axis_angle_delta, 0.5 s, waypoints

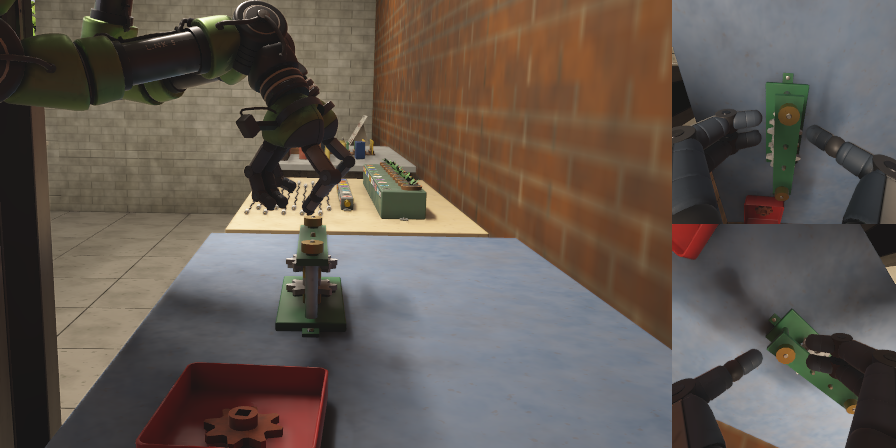R 353 -127 168, 0 0 -100, -75 66 0, 42, tips 0 -30 129, 12 29 130, -12 29 130. L 371 108 162, 0 0 -100, 100 -3 0, 43, tips 0 31 129, 12 -29 131, -12 -30 131. Base. Camera 388 -1014 320, 3 98 -18, 100 -2 2

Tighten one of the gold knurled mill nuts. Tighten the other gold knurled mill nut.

right position: -2.4 -2.3 0.1; rotation: -0.06 -0.03 1.00 0.8; gripper: 4.3; thumb: 0.0 -0.1 0.0; index: 0.0 0.0 0.0; middle: 0.0 0.1 0.0
left position: -3.2 3.1 0.7; rotation: 0.01 0.02 1.00 16.6; gripper: 4.2; thumb: 0.0 -0.1 0.0; index: 0.0 -0.1 0.0; middle: 0.0 0.0 0.0
base: 0.0 0.0 0.0
